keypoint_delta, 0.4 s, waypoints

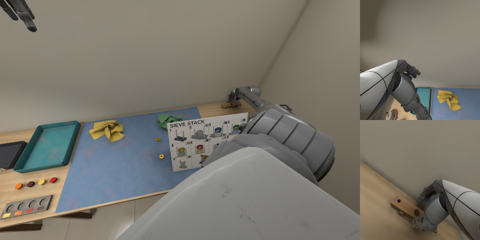R 406 739 757, -1 100 7, -20 -7 98, 41, tips 14 22 134, 25 79 135, 7 80 135, -11 80 132. L -396 112 426, 0 100 0, 69 0 -73, 104, tips 9 10 133, 25 -112 135, 6 -113 135, -11 -113 131. Base. Head -43 52. Camera 783, 0 79 62, 100 0 0

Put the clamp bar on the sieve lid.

R500520500498498510503500489t501505500i500494500m500493500r500491500 L500500500500500500500500500 B500500500
